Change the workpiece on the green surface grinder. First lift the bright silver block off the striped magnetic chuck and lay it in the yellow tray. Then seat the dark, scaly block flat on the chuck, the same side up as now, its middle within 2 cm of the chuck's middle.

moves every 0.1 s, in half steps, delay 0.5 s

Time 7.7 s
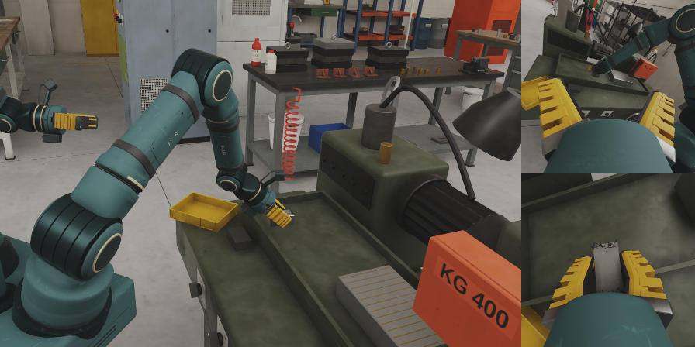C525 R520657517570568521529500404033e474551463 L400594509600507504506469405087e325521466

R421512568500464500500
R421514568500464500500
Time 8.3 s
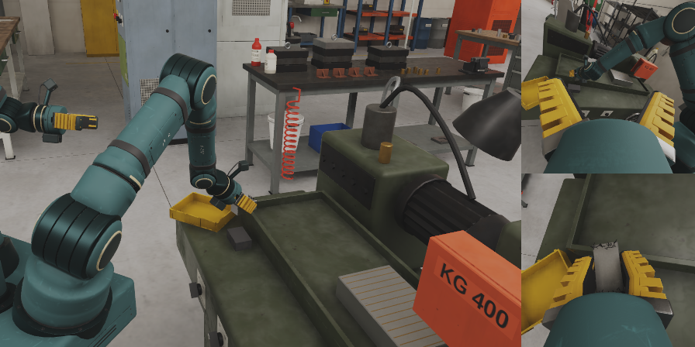C525 R494661540556568547565499424033e466556471 L400594509600507504506469405087e325521466

R429530561500476500500
R440534550500484500500
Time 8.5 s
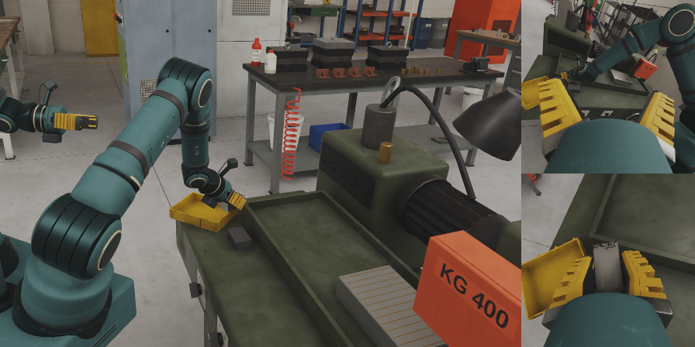C525 R485663548548569554575499434033e464558474 L400594509600507504506469405087e325521466

R459536534500492500500
R481522518
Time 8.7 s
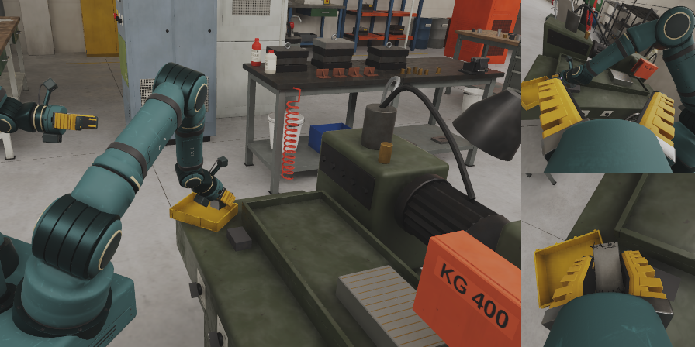C525 R476666556540569561583500445033e461562477 L400594509600507504506469405087e325521466

hold
hold
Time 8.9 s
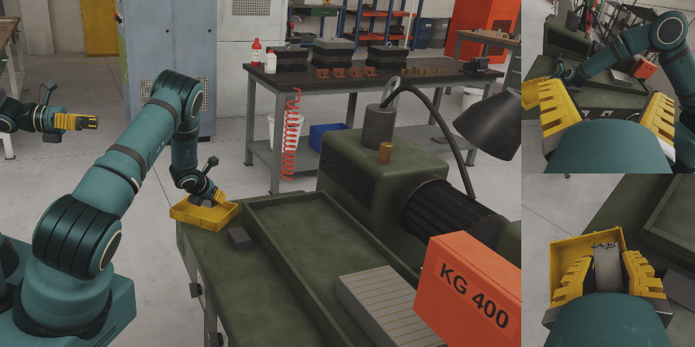C525 R469669563534568565589500454033e458566480 L400594509600507504506469405087e324521466

hold
hold
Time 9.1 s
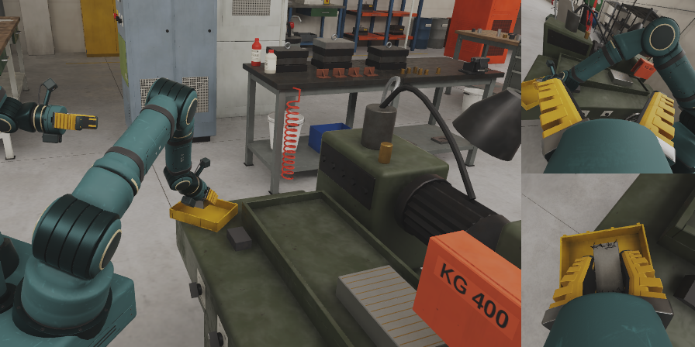C525 R462674568531569566591499459033e455572484 L400594509600507504506469405087e325521466

hold
hold
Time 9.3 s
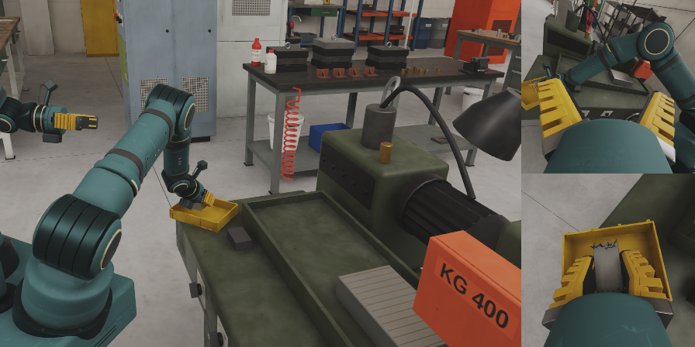C525 R461676570530569566591499459033e453575486 L400594509600507504506469405087e325521466

hold
hold
R500512500
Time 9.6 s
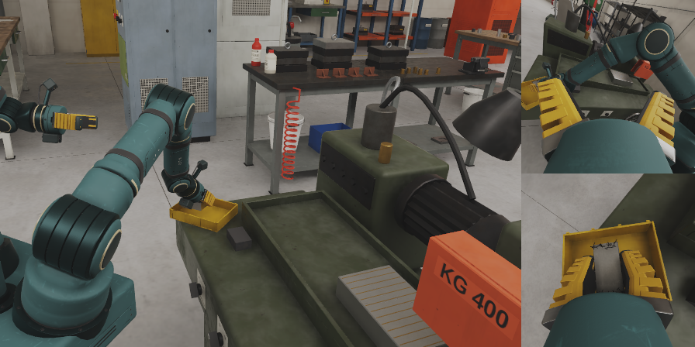C525 R461676569530569566591500459033e454575486 L400594509600507504506469405087e324521466

R500526500
R499534498
R500530500503502501500
R499524498
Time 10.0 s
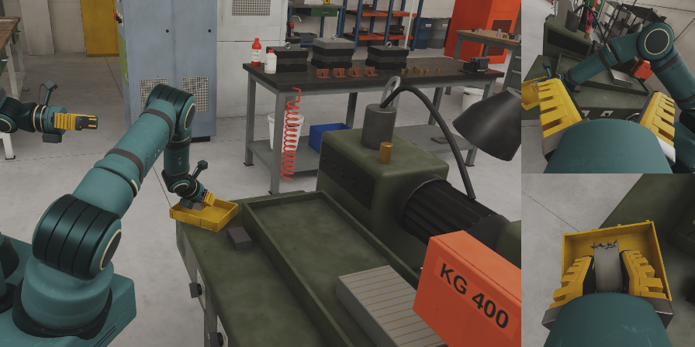C525 R461676569530569566591500459033e454575486 L400594509600507504506469405087e325521466

R499518498500500500500
R499512498e493508505
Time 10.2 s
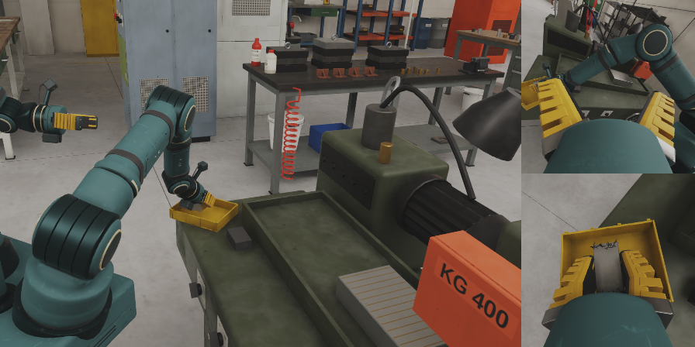C525 R461678569530569566591500459033e454576486 L400594509600507504506469405087e325521466

R502508499500500500521
R500502500
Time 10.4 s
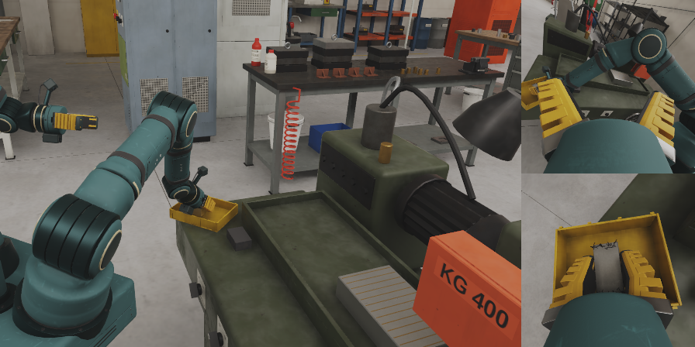C525 R461682569530569566591500459033e454580487 L400594509600507504506469405087e325521466

hold
hold
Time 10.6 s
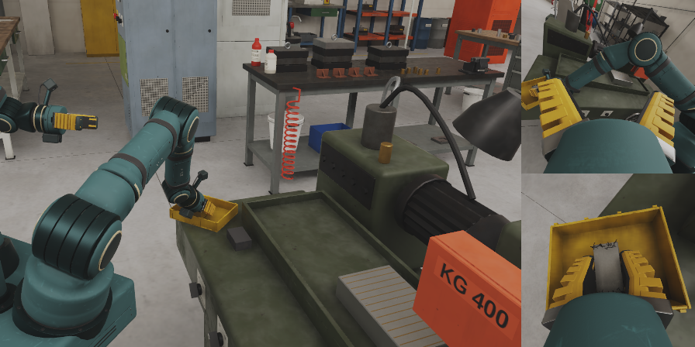C525 R461685570530568567591500458033e455583487 L400594509600507504506469405087e325521466

hold
hold
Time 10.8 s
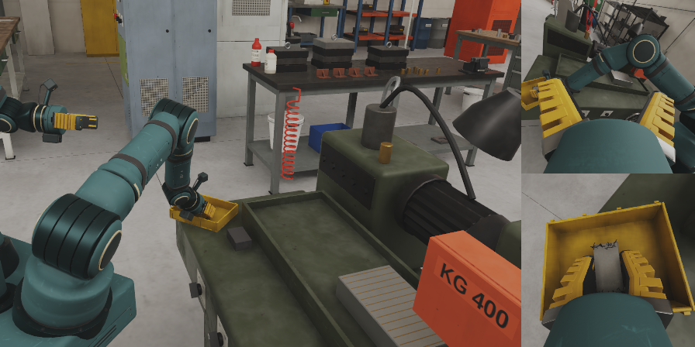C525 R461686570530568566591500458033e455584488 L400594509600507504506469405087e325521466

hold
hold
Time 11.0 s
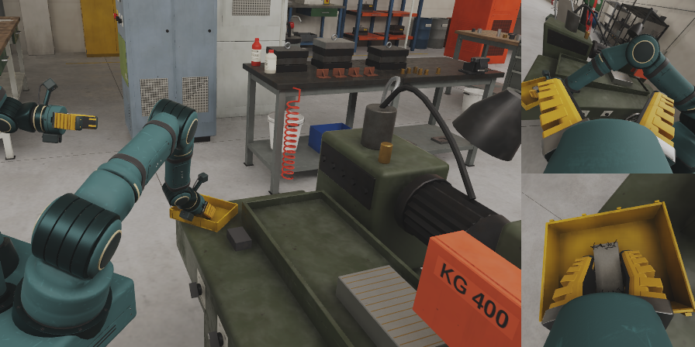C525 R461686570530568567591500458038e454584488 L400594509600507504506469405087e325521466

hold
hold
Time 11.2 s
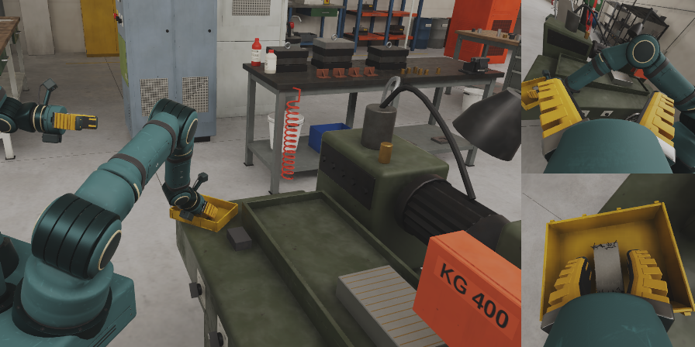C525 R461686570530568567591500458050e454584488 L400594509600507504506469405087e325521466

R498502501
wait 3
R502474493500494500514
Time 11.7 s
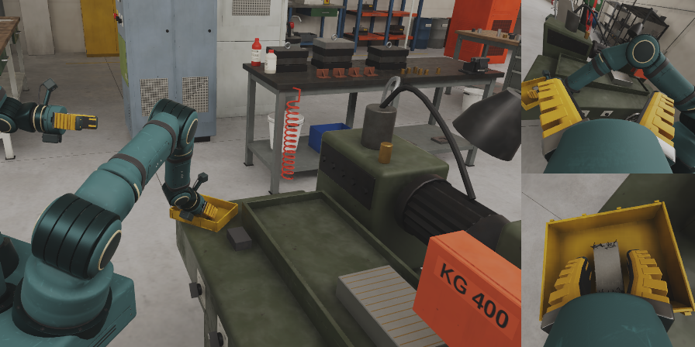C525 R461686569530568567591500458050e455584488 L400594509600507504506469405087e325521466

R507448485500486500500
R517440472500476500500
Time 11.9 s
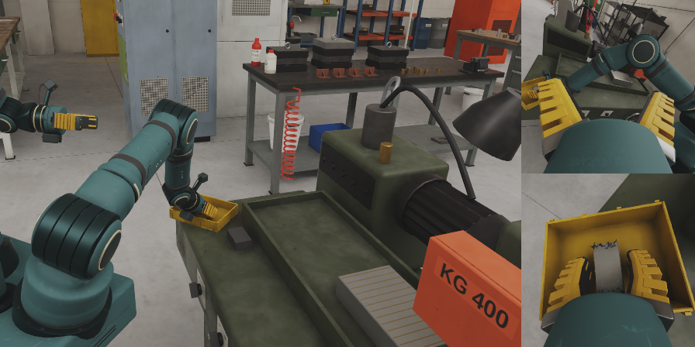C525 R461686569530568567591500458050e454584488 L400594509600507504506469405087e325521466

R528442462502468499500
R538454452502464499500
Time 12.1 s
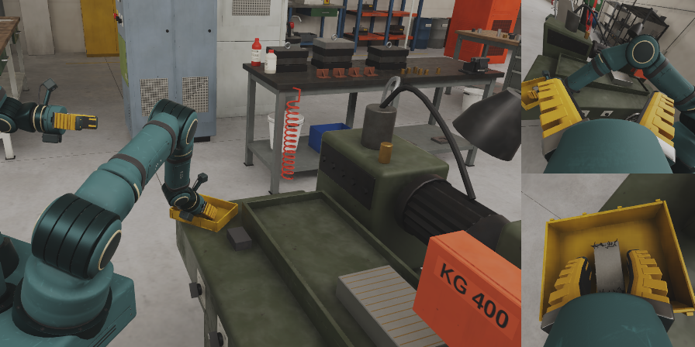C525 R461686570530568567591500458050e454585488 L400594509600507504506469405087e325521466

R546466445500462500500
R551476441501460502500
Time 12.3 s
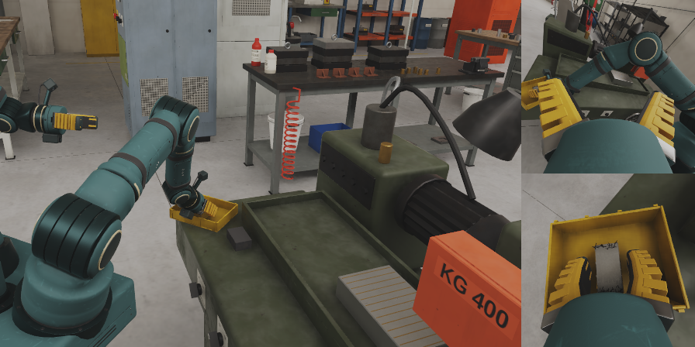C525 R461683569528568568592500461050e455582487 L400594509600507504506469405087e325521466

R552488440503460501500
R552498440503462501500
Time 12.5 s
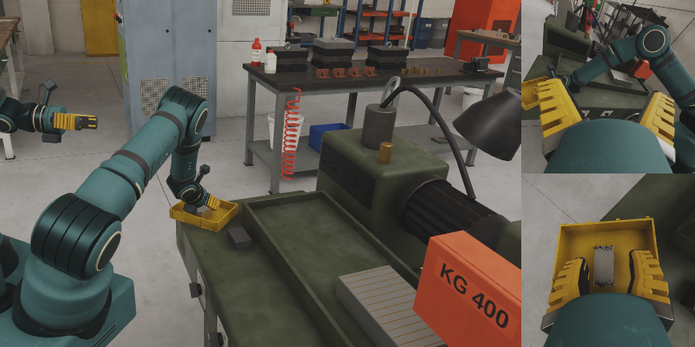C525 R463676565521568570596500471063e461576484 L400594509600507504506469405087e325521466

R554506439503462501500
R554514439503460501500
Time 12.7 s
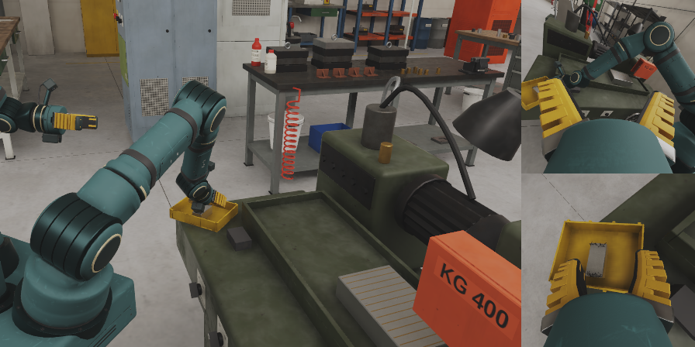C525 R468671560512568573599499484065e471571477 L400594509600507504506469405087e325521466

R552524444501462502500
R547534455501472502500
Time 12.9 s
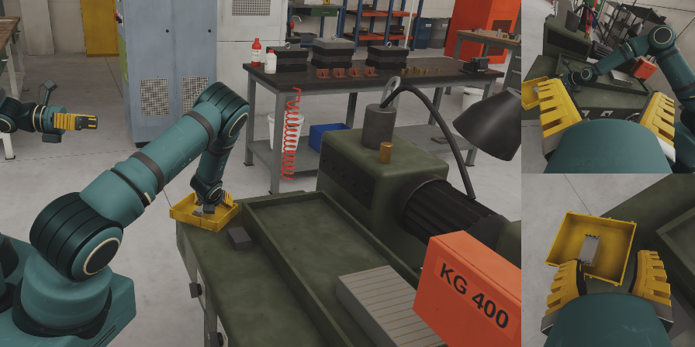C525 R473669553501567574600500499065e483570469 L400594509600507504506469405087e325521466

R534540466503482501500
R518528480503490501500
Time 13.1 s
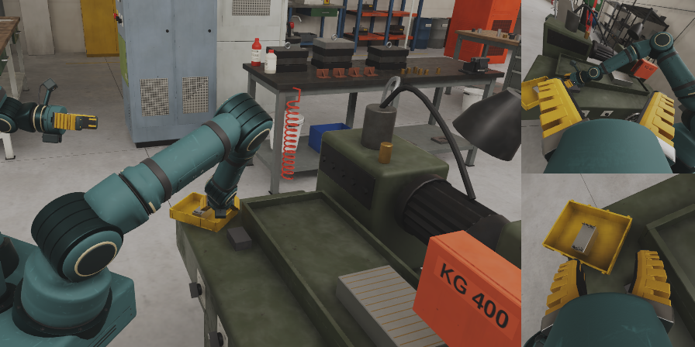C525 R478669546490567574599500513065e495572459 L400594509600507504506469405087e325521466

hold
R500502500
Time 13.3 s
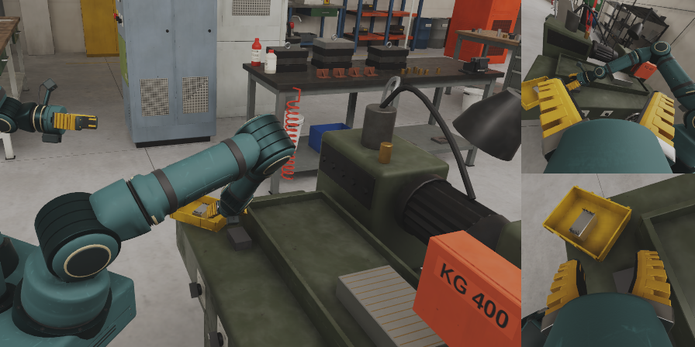C525 R484671540480567572596500527065e506578448 L400594509600507504506469405087e325521466

hold
R500504500
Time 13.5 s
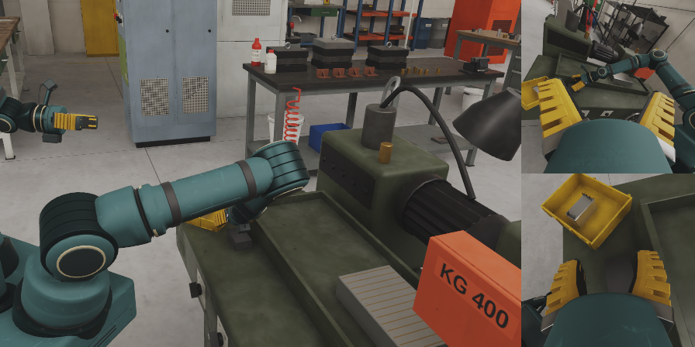C525 R489675535473566570593500536065e513587438 L400594509600507504506469405087e325521466

R500516500
R500530500
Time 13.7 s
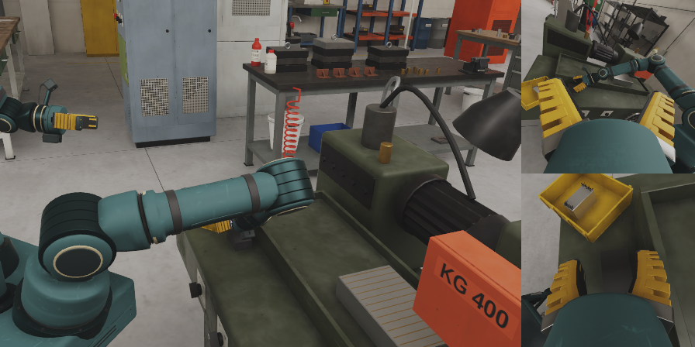C525 R490677534471566570592500539065e516594434 L400594509600507504506469405087e325521466

R500536500
R502534499499498498500
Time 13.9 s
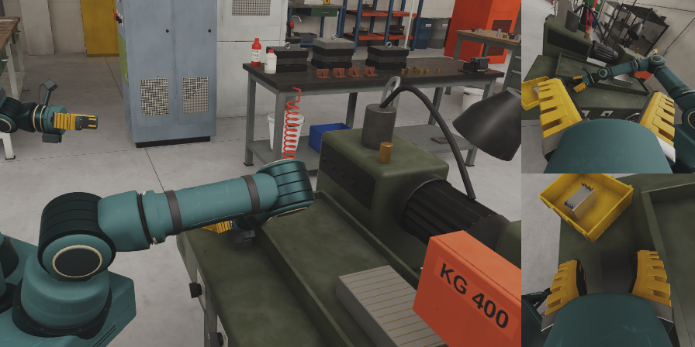C525 R490677534471566570592500539065e516594434 L400594509600507504506469405087e325521466

R502526499
R500520500500500500500
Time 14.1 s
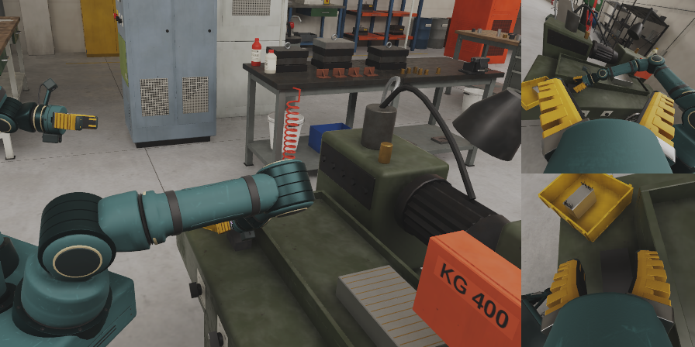C525 R490678534471566570592500539065e516594434 L400594509600507504506469405087e325521466

hold
hold
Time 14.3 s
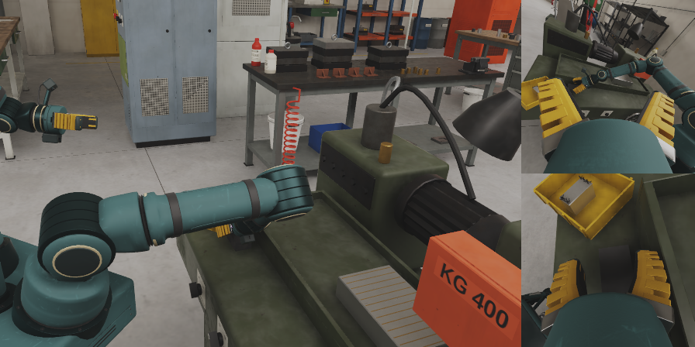C525 R490682534471566569592500539065e516597434 L400594509600507504506469405087e325521466

hold
hold
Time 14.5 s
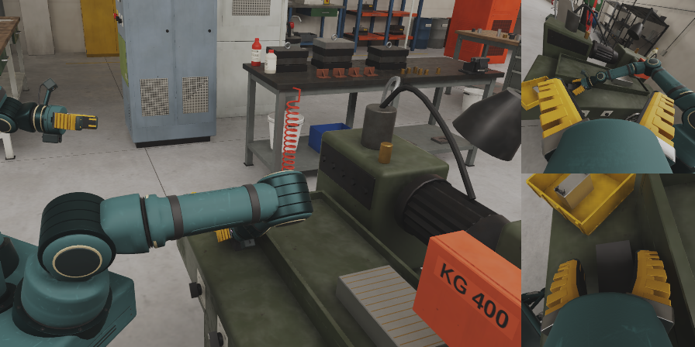C525 R490685534471566569592500540065e516600434 L400594509600507504506469405087e325521466

R497504499499500503460
R497504499499500503460
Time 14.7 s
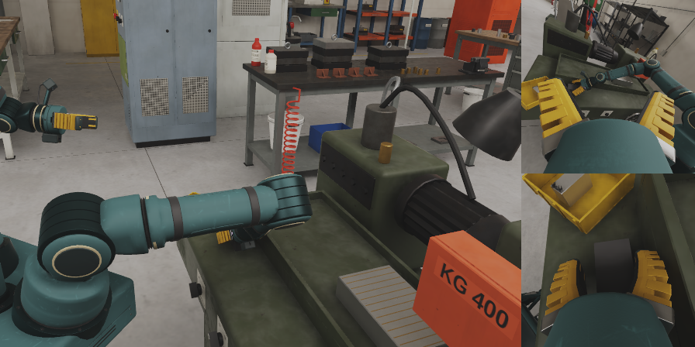C525 R491687534471566569592499539065e516602435 L400594509600507504506469405087e325521466

R497504499498500501460
hold
R496502500501500502460
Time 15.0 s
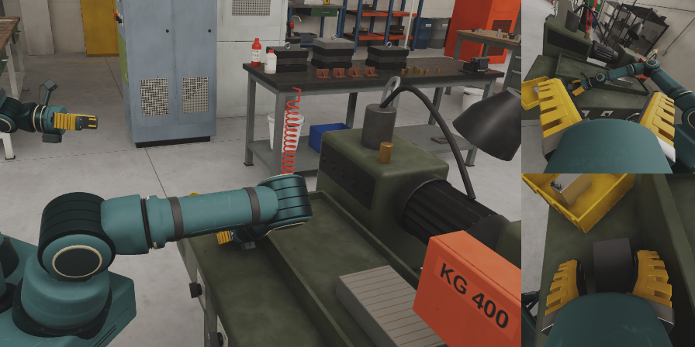C525 R491687534471566569592499539065e516602435 L400594509600507504506469405087e325521466

R496502500501500502490
R498492494501502502490
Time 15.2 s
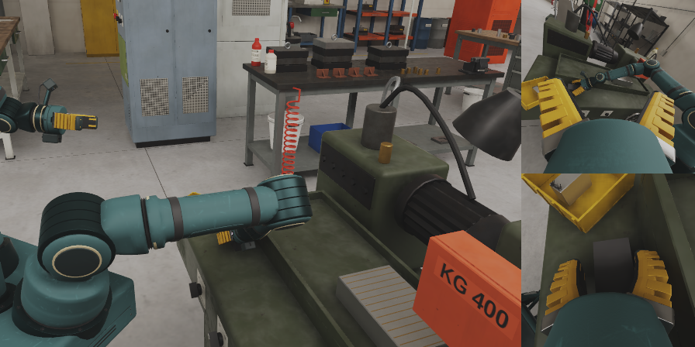C525 R491687534471566569592500539065e516602435 L400594509600507504506469405087e325521466

R497474486501502502490
R505448475500506500500
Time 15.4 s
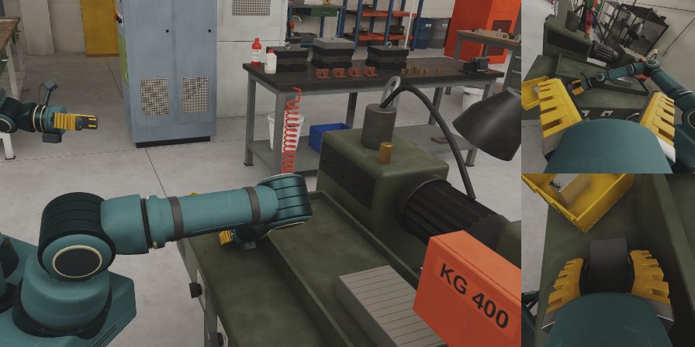C525 R491687534471566569592499539048e516602435 L400594509600507504506469405087e325521466

R513424459500514500500
R523414447500522500500
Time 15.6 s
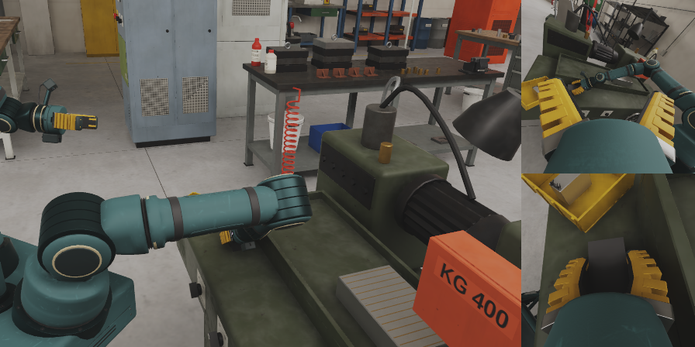C525 R491687534471566569592500539048e516602435 L400594509600507504506469405087e325521466

R535418440500530500500
R547424436500534500500e480394456
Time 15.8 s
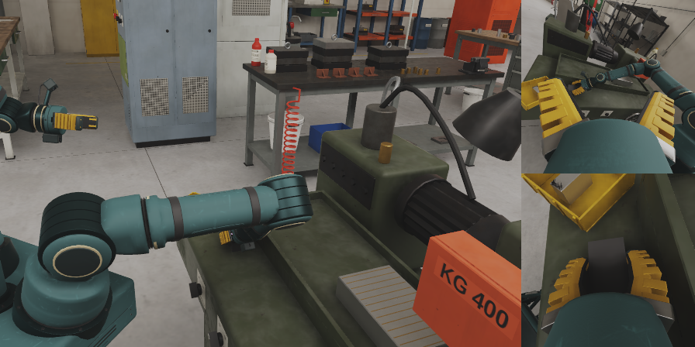C525 R490687533471566569592500539048e516602434 L400594509600507504506468405087e325521466

R554434433500536500500
R559440433502536499500
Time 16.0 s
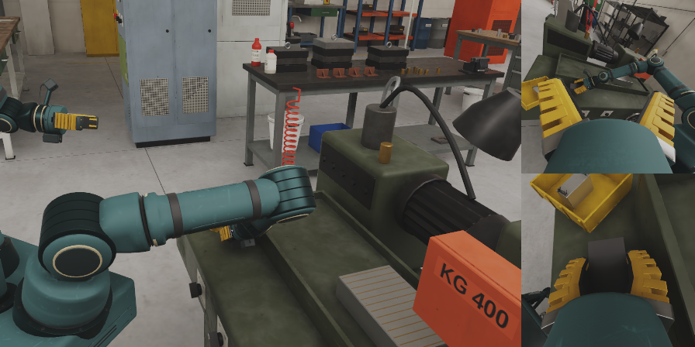C525 R491680530473566570593500536048e517597432 L400594509600507504506469405087e325521466

R563450434500536500500
R569456434500536500500
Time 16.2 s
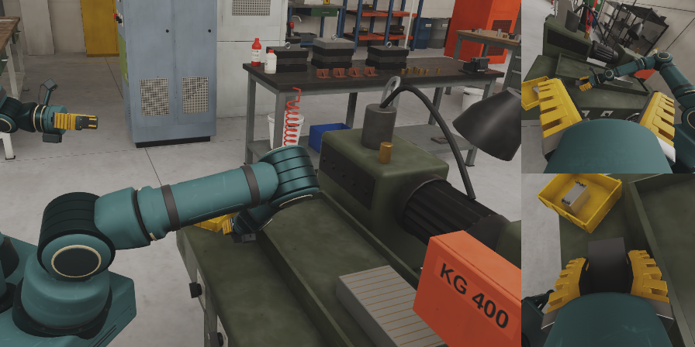C525 R494672524480566572596500527048e516585428 L400594509600507504506469405087e325521466

R573460432499536498500
R575464432499536498500
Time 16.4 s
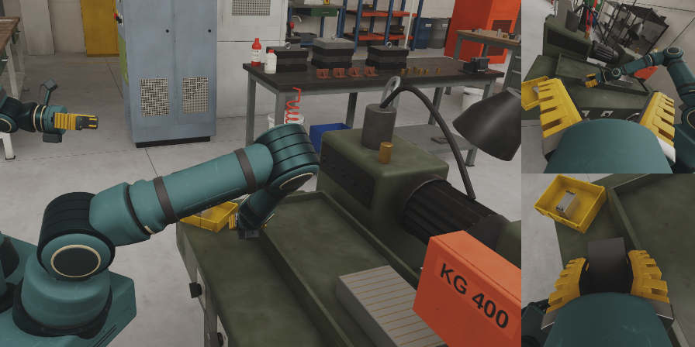C525 R500664516490566574599500513048e514574423 L400594509600507504506469405087e325521466

R575470432500536500500
R577474431502538499500e476468470
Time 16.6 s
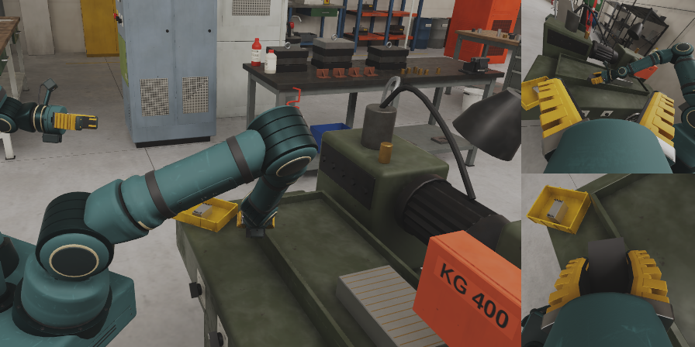C525 R506659509500566575600500500048e512565417 L400594509600507504506469405087e325521467

R579476432502538499500
R576480435500536500500
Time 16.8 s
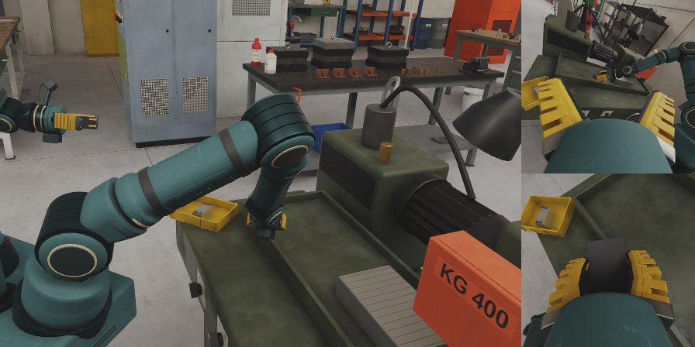C525 R514655501510566574599500486048e510559412 L400594509600507504506469405087e325521467

R581484431499536498500
R578488435500534500500
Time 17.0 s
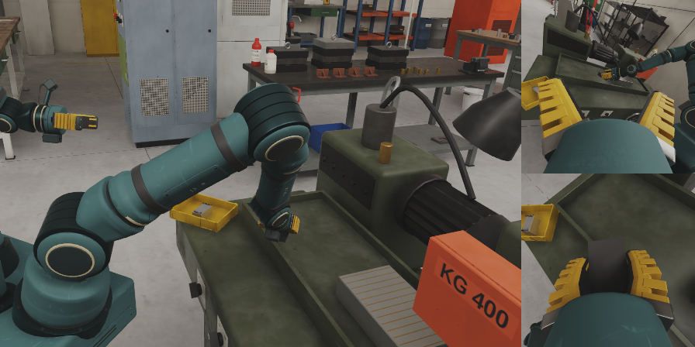C525 R522651494520566572596500473048e507554407 L400594509600507504506469405087e325521467

R580490434500536500500
R580492434499538498500
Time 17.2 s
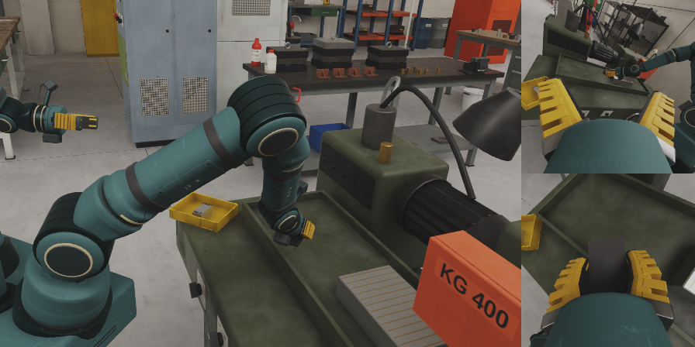C525 R530649486530566569591500459048e505550403 L400594509600507504506469405087e325521466

R578496435499536498500
R579498437500536500500
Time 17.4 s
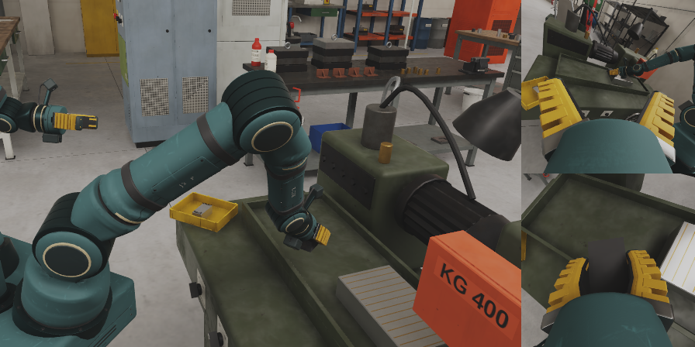C525 R539648479540566563585500447048e503548401 L400594509600507504506469405087e325521466

R578504435500536500500e507508512
R577510437499534498500
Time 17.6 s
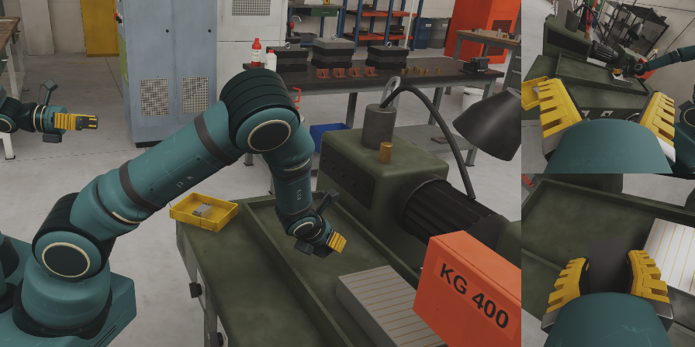C525 R548647472548566558577500436048e502547399 L400594509600507504506469405087e325521466

R576516440500530500500
R565524446500522500500
